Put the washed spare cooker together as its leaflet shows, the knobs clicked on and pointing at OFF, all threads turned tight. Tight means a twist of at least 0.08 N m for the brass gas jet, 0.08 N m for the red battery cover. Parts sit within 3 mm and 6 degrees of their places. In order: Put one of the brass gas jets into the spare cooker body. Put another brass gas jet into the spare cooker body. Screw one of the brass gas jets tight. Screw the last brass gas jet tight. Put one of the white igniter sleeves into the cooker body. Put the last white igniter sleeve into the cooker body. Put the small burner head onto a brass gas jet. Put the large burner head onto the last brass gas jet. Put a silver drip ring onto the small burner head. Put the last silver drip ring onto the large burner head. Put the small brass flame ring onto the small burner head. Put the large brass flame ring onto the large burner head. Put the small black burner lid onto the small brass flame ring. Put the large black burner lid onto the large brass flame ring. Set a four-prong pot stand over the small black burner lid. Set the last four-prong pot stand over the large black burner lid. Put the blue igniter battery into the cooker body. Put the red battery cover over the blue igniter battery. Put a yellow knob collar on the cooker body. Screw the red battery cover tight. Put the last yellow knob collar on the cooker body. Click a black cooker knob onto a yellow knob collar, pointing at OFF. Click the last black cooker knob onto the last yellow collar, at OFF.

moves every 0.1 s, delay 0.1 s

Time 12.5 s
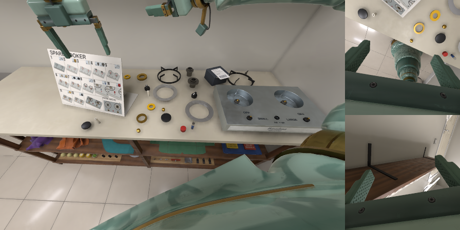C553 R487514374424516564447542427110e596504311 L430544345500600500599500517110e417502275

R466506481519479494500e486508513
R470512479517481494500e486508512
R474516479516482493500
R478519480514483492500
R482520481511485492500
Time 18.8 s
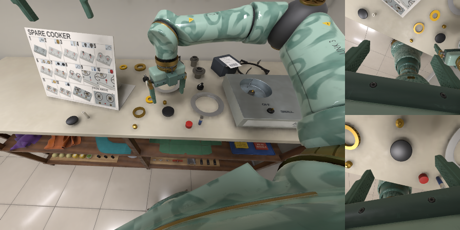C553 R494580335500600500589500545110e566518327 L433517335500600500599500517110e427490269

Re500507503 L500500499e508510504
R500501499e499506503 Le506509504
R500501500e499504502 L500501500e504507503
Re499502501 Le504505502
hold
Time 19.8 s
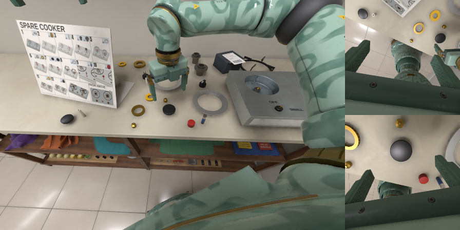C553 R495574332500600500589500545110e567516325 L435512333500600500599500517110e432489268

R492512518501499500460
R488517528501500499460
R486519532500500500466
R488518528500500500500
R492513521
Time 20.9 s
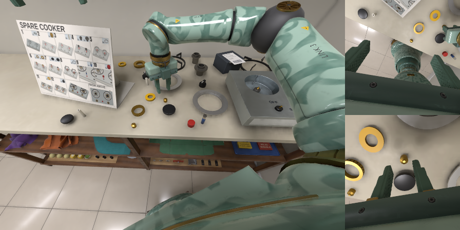C553 R488585349501600500589499546036e557522328 L434512333500600500599500517110e432489268

R502509497
R504519495
R504525496
R503525498
R501520499
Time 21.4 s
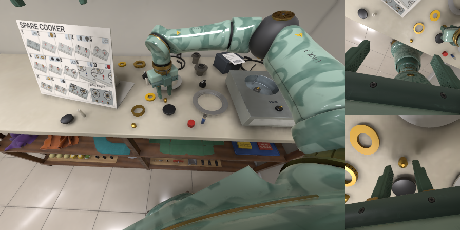C553 R490593347501600500589499546036e558525328 L434512333500600500599500517110e432489268

R500514499
R500507499
hold
hold
R500499500500500501472
hold
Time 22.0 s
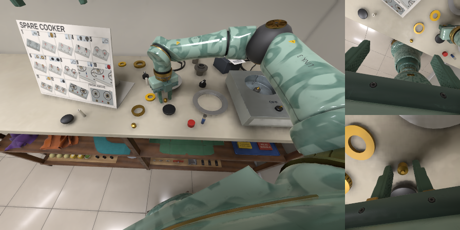C553 R490598347501600500589499546036e558529328 L434512333500600500599500517110e432489268

hold
hold
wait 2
R502490500500497500500 L502510496501500501460
R504481502500494500500 L506519493502501501460
R511475508500483500500 L510528489504502500460
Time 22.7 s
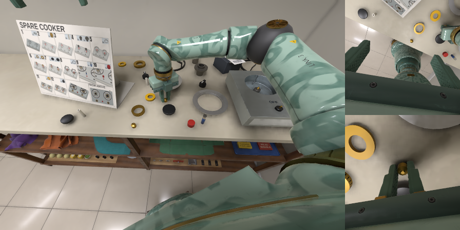C553 R490597347500600500588500547018e558529328 L435514333499600500599501517110e428488267

R522473518500468500500 L513538486506503500500
R530475525500458500500 L516545485508504501500
R532479526500453500500 L516547484508505501500
R532482526500450500500 L516547484508505500460
R531484526500449500500 L516547484509505500466
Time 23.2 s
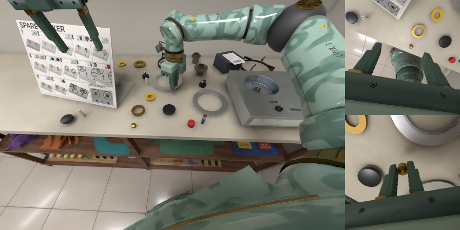C553 R500585356500600500555500584018e567520326 L441532327498599510599501512072e405494260

R531486526500450500500 L516547485509505500500
R532487527500450500500 L516547485509505500500
R534487528500450501500 L516547485509505499500
R535487529501451501500 L516546485509505499500
R532488526501459500500 L516546485508505500500
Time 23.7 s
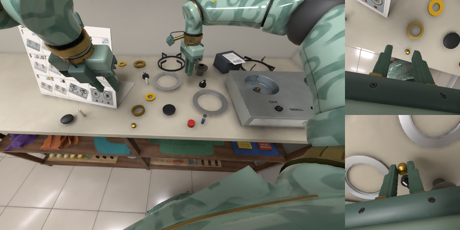C553 R519577372499600500457500590018e574515324 L450560319499596529600500502036e393507260

R526490521501471500500 L516546485507504500500
R516494513501483500500 L514540486506503499500
R506498505 L511530489504502499500
R501499500500499499500 L507518493502502500500
hold
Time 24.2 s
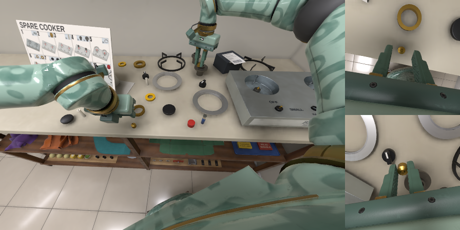C553 R531573381499600500421499562018e575514323 L458581312502592540600500496036e391520263

L501501499
hold
hold
L499501500
L499509503
L499518505
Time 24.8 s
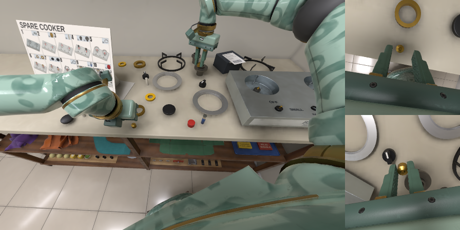C553 R531573381500600500421500562018e575514323 L459584311502591540600500495036e391521263

L499524505
L499525503
L500521500
L500514499
L500507499
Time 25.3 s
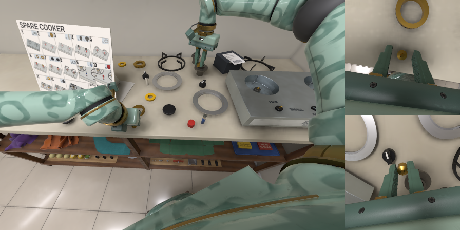C553 R531573381500600500421500562018e575514323 L458595313502592540600500495036e392528265

hold
hold
L500499500501500500471
hold
hold
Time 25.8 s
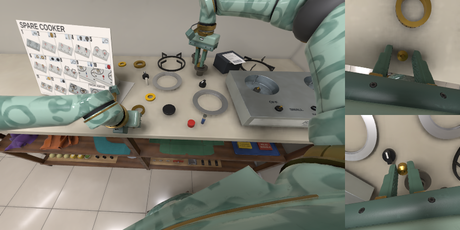C553 R531573381500600500421500562018e575514323 L458597313502591541600500495028e392530265

hold
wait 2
R500492500 L502488501500499500500
R500486500 L504475504500498500500
R500488499 L510466512500497500500
L517464522500495500500
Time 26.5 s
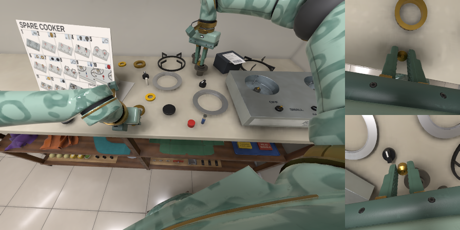C553 R531571381500600500421500562018e574513323 L459594314502591541600500496018e393527265

L522466529500494500500
L524468532500493500500
L525470533500493500500
L525473532501494500500
L521479527501496500500
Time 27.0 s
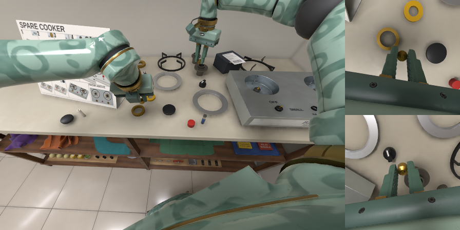C553 R531569381500600500421500562018e574512323 L470575329497592540600500507018e408517274

L515485520501497500500
L508492510
L503497503
hold
hold
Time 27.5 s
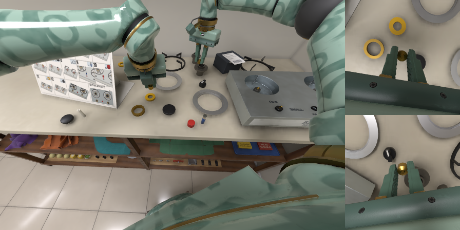C553 R531569381500600500421500562018e574512323 L477568338495592540599500512018e419514277

hold
B502498494
B504495483
B507491471
B510487459
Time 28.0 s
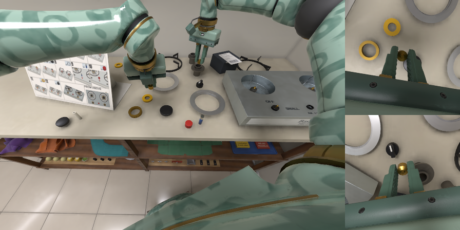C553 R531569381500600500421500562018e573512323 L477568338496591540599499512018e418515276

B513483449
B515480440
B517478432
B518477427
B518476424
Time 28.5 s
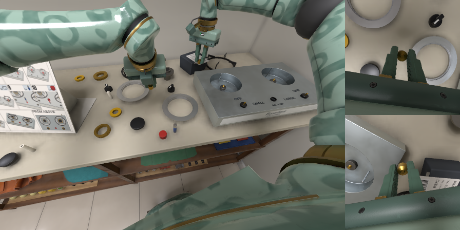C553 R531569381500600500421500562018e570512323 L477568338495591540599500512018e416515273

B519475423
B519475424
B518476427
R500499499 B516478432
B515480440
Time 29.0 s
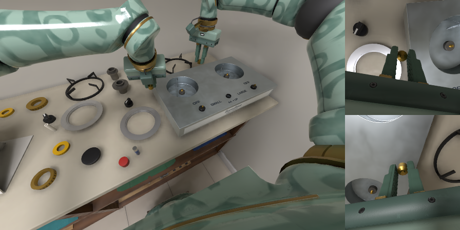C553 R531569381500600500421500562018e570512323 L477568338495591540599500512018e416514273

B513483449
B510487459
B508491470
B505494482
hold
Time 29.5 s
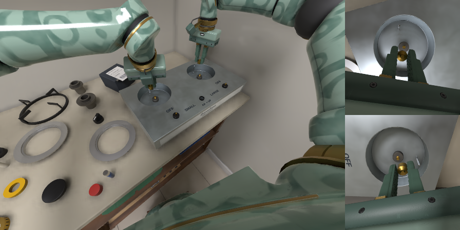C553 R531569381500600500421500562018e573512323 L477568338495591540599500512018e418514276

hold
hold
hold
hold
R502512498 L500511504
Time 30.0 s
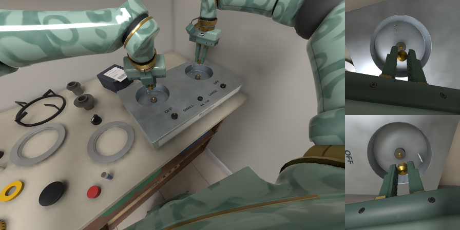C553 R531569381500600500421500562018e574512323 L477568338495591540599500512018e419515277

R504524497 L500522507
R505531498 L500529507
R503530498 L500527506
R501522498 L500521502
R501513499 L500513500
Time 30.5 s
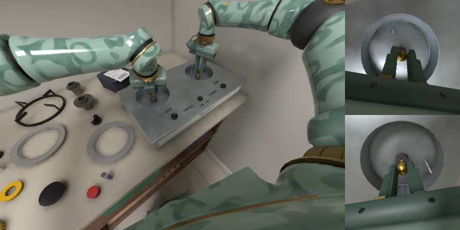C553 R532583380500600500421500562018e577518323 L477581341495592540599500512018e420521279

R500509499 L501509499
R500510499 L501508499
L500505500
hold
hold
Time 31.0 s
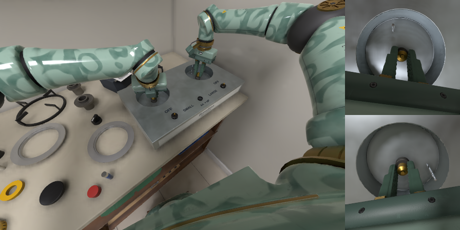C553 R532586380500600500421500562018e577520324 L477585341495591540599500512018e420525280

R501502500500522500500
R501502500500544500500
R501502500500553499500
R501502500499554499500
R501502500499554500500
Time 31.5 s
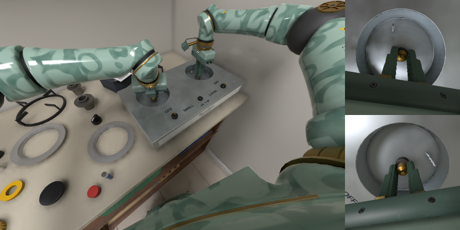C553 R532586380500600500470500596018e578521324 L477585341495591540599500512018e420525280

R501502500500554500500
R501502499499554499500
R501502499499554499500
R501502499499555499500
R501502499499555499500
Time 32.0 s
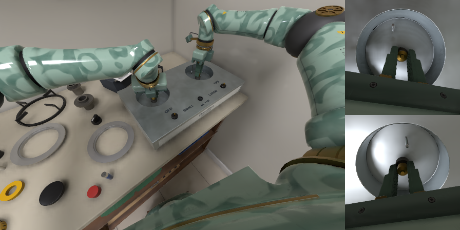C553 R532586380500600501564500577018e578523324 L477585341495591540599500512018e420525280

R501501498499554499500
R501501498499554500500
R500501498499554500500
R500501498499554499500
R500501498499554500500
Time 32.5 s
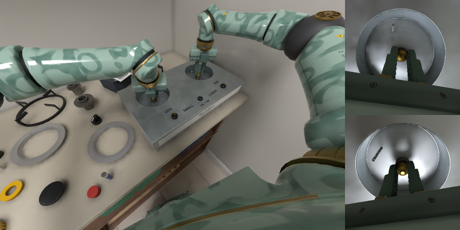C553 R532586380500600501599500489018e578525324 L477585341495591540599500512018e420524280

R499501498499554500500
R499500498499555500500
R499500498499554500500
R499500498499554500500e499501501
R499500498499554500500
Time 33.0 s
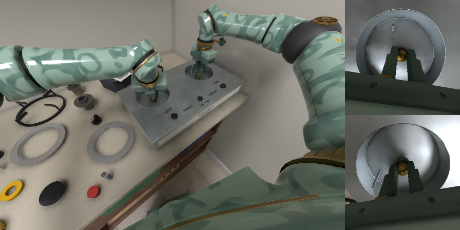C553 R533586380500600501545501411018e579527324 L477585341495591540599500512018e420525280

R498500499499554500500
R498500499499554500500
R498500499499554500500
R498499500499554500500
R498499500499554500500
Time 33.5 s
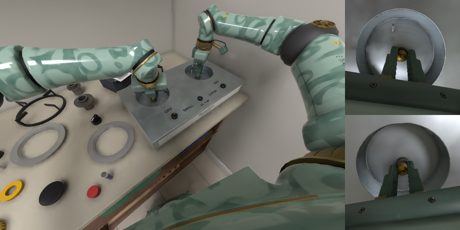C553 R533586380501600500450501414018e579529325 L477585341495591540599500512018e420524280

R498499500500551501500
R499499500500532501500
R499499501500512501500
hold
hold
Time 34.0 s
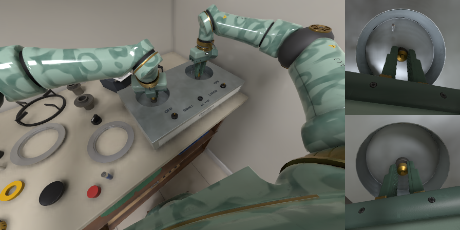C553 R533586380500600500410500456018e579531325 L477585341495591540599500512018e420525280

R500500500500500500500
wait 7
R500500500500500500510 L500501501500500500510
hold
hold
R500499499500488501500 L500499499499494500500
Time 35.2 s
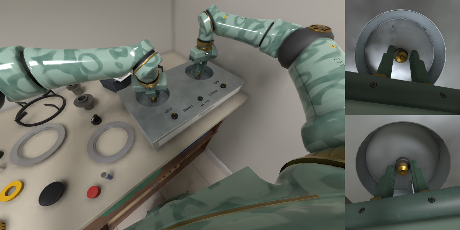C553 R533586380500600500410500456028e579531324 L477585341495591540599500512028e420525280

R500499500500469501500 L499499498498485499500
R500499500501457501500 L499499499497479499500
R500499500501453500500 L499500499496477499500
R500499500500453500500 L499500498496477499500
R500499500500453500500 L499499497496477498500
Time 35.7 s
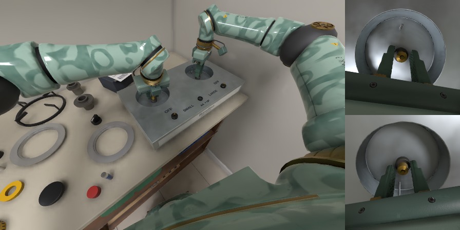C553 R532586380500600500455500411028e579529324 L477585341485594532591500542028e426524281

R500499500501452500500 L499499498497477498500
R500499499501452500500 L499499498497477498500
R500500499500453500500 L500500498497477497500
R500500499500453501500 L500500498497477497500
R500499500500453501500 L500500498498478497500
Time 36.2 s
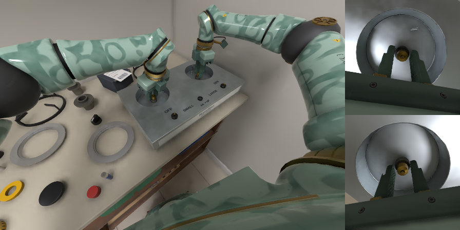C553 R532586380500600500540500408028e579527324 L476585340479596518564500576028e433525282

R501499500500453500500 L500499498498478496500
R500499499500453500500 L500500498498477496500
R499499499501453501500 L500500499498477496500
R500499500501453501500 L501499499499478496500
R501499500500453500500 L502499499500478496500
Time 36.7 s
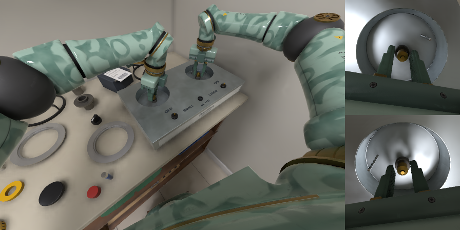C553 R532586380500600500596500472028e579526324 L476585339481598505527500596028e438527283

R500499499500452500500 L501500499500477496500
R500500499500452501500 L501500499500477496500
R500500499500453501500 L501499499500477496500
R500499500501453500500 L501499499500477496500
R500499500501453500500 L501500500501477496500
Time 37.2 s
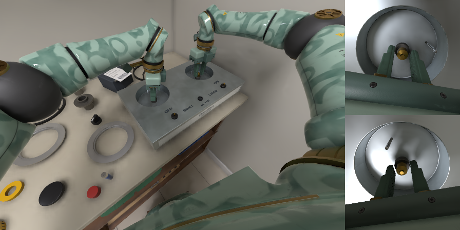C553 R532586380500600500583500556028e578524324 L477585339488599498485500599028e438529283

R500499499500453501500 L501500500502478496500
R500500499500453501500 L501499500502478496500
R500499500500453500500 L501499500502477496500
R500499500500453500500 L501500500502477496500
R500499499500453501480 L501500500503478496481
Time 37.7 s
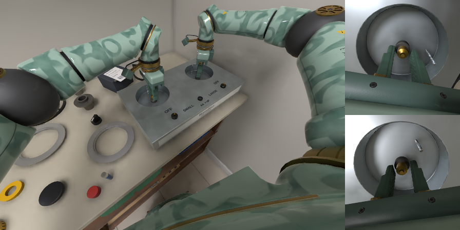C553 R532586380500600500510500600028e578523324 L477585340497600498445500583028e435532283

R501499499500465501500 L501499500502484497500
R501499500501483500500 L501499500501492499500
hold
hold
R500499500500511500500 L500500500500514500500
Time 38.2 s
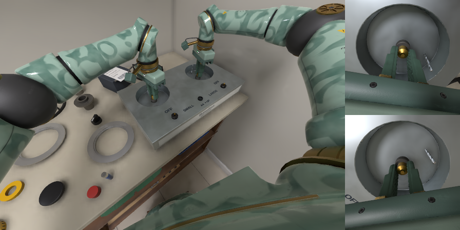C553 R533586380500600500469500595018e578522324 L477586340500600500430500571018e433534283

R501499500500527500500 L500501500500536500500
R501499500500537500500 L500501500500550500500e500498500
R501499500500540499500 L500501500500554500500
R501499500500540499500e499497500 L500502500500555500500
R501499500500540500500 L500502501500555500500
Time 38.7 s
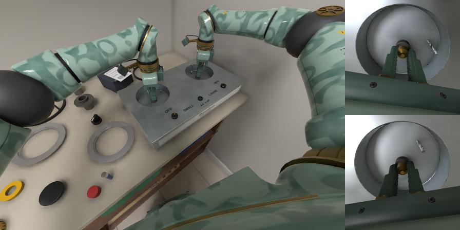C553 R533586380500600500523500597018e578523324 L478585340500600500496500600018e433532283

R500499501500540500500 L500502501500555500500
R501499501499540499500 L500502501500555500500
R500499501500540499500 L500502502500555499500
R501499501500540500500 L500502502500555499500
R501499501500540500500 L500502502501555500500
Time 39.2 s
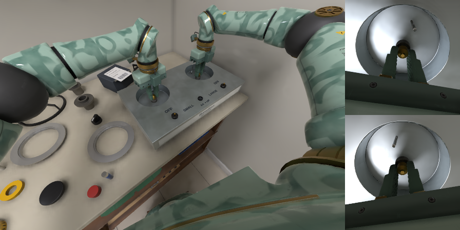C553 R533586380500600500583500556018e578523325 L477586339500600499582500557018e433529283

R501499501500540499500 L500501503501555500500
R501499501500539499500 L501501503500555499500
R501499501500539500500 L501501503500556499500
R501499501500540500500 L501501503501556499500
R501499501500540499500 L502501503501555499500
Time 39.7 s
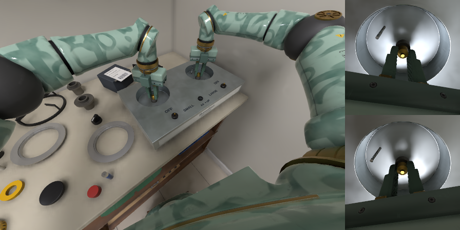C553 R533586380500600500599500486018e579525325 L477585339499600499592500461018e434526283

R501499501500540499500 L502501503501555499500
R501499501500540500500 L502501502500555499500
R501499501500540500500 L503500502500555498500
R501499501500539499500 L503500502500555498500
R501499501500539499500 L503500501500555499500e501502501
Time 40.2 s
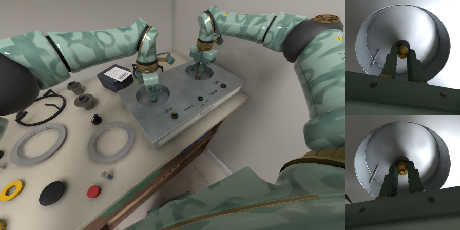C553 R533586380500600500569500428018e579526325 L477586340499600500526500403018e434523283

R501499501500540500500 L503500501500555499500
R501499501500540500500 L503500501500555499500
R501499501499540500500 L503500500499555499500
R501499501500529500500 L503500500499542499500
R501499501500513499500 L503500500500520499500
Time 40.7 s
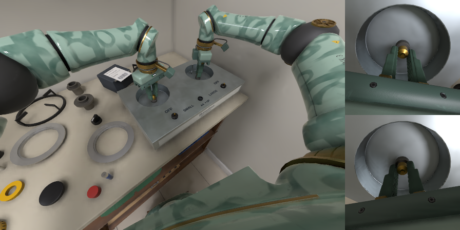C553 R532586380500600500502500400018e579528325 L477586340500600500433500426018e434523282

hold
L503500499500501500500
R501500500500500500500 L501500500500500500500
hold
hold
hold
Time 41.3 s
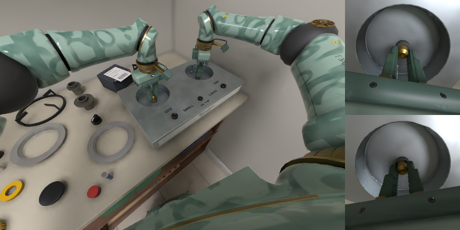C553 R532586380500600500490500401018e579528325 L477586340500600500421500439018e434522282

hold
R500500500500500500500
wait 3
R500500500500499500510 L500500500500500500510
hold
R500500500500500500500
R500499499
